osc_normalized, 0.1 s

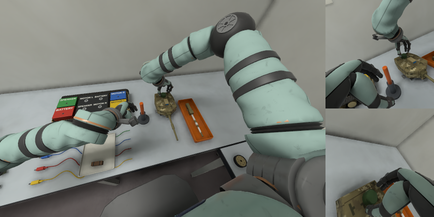R 575 -235 880, 0 0 -100, 25 -97 0, 45, tips 12 11 104, 18 68 106, 3 68 105. L 418 -41 951, 2 -46 -89, -99 10 -8, 47, tips 13 -10 104, 17 -69 106, 3 -69 105. Base. Head -22 43. Camera 158 -31 1322, 55 -27 -79, -37 -93 6

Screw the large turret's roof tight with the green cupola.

[-0.026, -0.100, 0.072, -0.017, -0.043, 0.014, -0.11, 0.000, 0.000, 0.000, 0.000, 0.000, 0.000, 0.000, 0.000, 0.000, 0.000, 0.002, 0.000, 0.000, 0.000, 0.000, -0.16, 0.000, 0.000, 0.000, 0.000, 0.000, 0.000, 0.000, 0.000, 0.000, 0.000, 0.000, 0.000, 0.000, 0.000]
